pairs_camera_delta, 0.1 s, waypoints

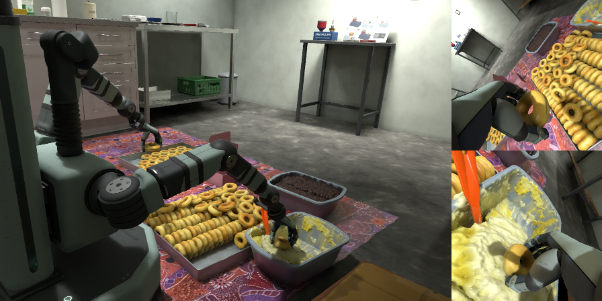R 201 329 1272, -17 96 20, 91 8 40, 59, tips 14 5 104, 18 77 105, 3 77 105, -11 72 102. L -308 -11 1451, -3 95 32, -72 20 -66, 60, tips 12 -3 104, 18 -76 105, 3 -76 105, -11 -71 102. Base. Camera 834, 4 -95 -31

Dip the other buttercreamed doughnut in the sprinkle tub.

R: position x=-5 y=+0 z=+11 rotation rx=-2.3 ry=+10.5 rz=+2.6 grip=-14 thumb thumb_x=-1 thumb_y=+3 thumb_z=+0 index index_x=+0 index_y=-1 index_z=+0 middle middle_x=+0 middle_y=-2 middle_z=+0 ring ring_x=+0 ring_y=-2 ring_z=+0 | L: position x=+0 y=+0 z=+0 rotation rx=+0.0 ry=+0.0 rz=+0.0 grip=-4 thumb thumb_x=+0 thumb_y=-3 thumb_z=+0 index index_x=+0 index_y=+2 index_z=+0 middle middle_x=+0 middle_y=+1 middle_z=+0 ring ring_x=+0 ring_y=+0 ring_z=+0 | base forward=+0 left=+0 turn_left=+0.0
